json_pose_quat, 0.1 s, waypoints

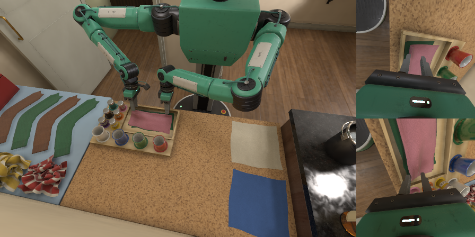R 381 -383 67, 34 -1 -94, 94 2 34, 28. L 375 -194 69, 34 1 -94, 94 2 34, 28. Base. Camera 872 -23 817, -51 -12 -85, -18 98 -3
{"right": {"position": [0.381, -0.383, 0.067], "rotation": [0.126, 0.691, 0.702, 0.119], "gripper": 0.028}, "left": {"position": [0.375, -0.194, 0.069], "rotation": [0.122, 0.689, 0.704, 0.124], "gripper": 0.028}, "base": [0.000, 0.000, 0.000]}

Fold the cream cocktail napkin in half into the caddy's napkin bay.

{"right": {"position": [0.391, -0.381, 0.082], "rotation": [0.096, 0.699, 0.703, 0.092]}, "left": {"position": [0.385, -0.192, 0.084], "rotation": [0.093, 0.693, 0.708, 0.094]}, "base": [-0.001, -0.001, 0.000]}
